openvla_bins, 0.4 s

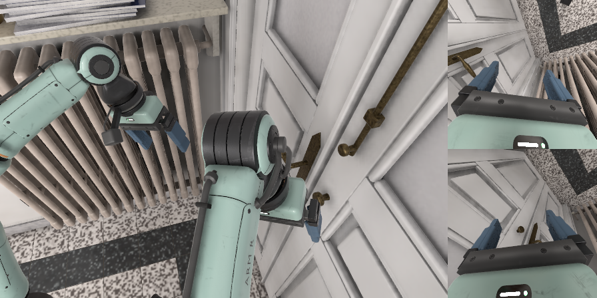R 94 123 445, 35 58 74, -89 -5 45, 94. L -132 -13 610, 34 58 74, -89 -5 45, 94. Camera 1633, 0 -61 -79

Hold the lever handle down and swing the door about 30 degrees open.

140 125 113 122 150 74 255 179 129 142 123 152 73 255
